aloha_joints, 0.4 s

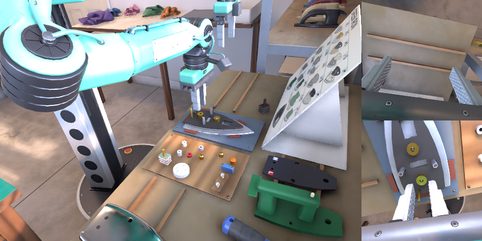R joints 41 45 -75 112 51 -83 -91, 441 -194 874, 0 -1 -100, -40 -92 1, 22. L joints 82 23 -105 102 -101 74 -118, 515 44 987, -1 0 -100, 33 94 0, 91. Torso joints 802. Base. Camera 528 -794 1254, -20 79 -58, 98 17 -11
[1.428, 0.408, -1.833, 1.782, -1.768, 1.293, -2.058, 0.83, 0.718, 0.782, -1.316, 1.958, 0.882, -1.455, -1.593, 0.20, 0.802, 0.000, 0.000, 0.000]

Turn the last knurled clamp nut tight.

[1.428, 0.409, -1.833, 1.783, -1.768, 1.293, -2.057, 0.83, 0.790, 0.780, -1.456, 1.905, 0.897, -1.349, -2.248, 0.20, 0.802, 0.000, 0.000, 0.000]
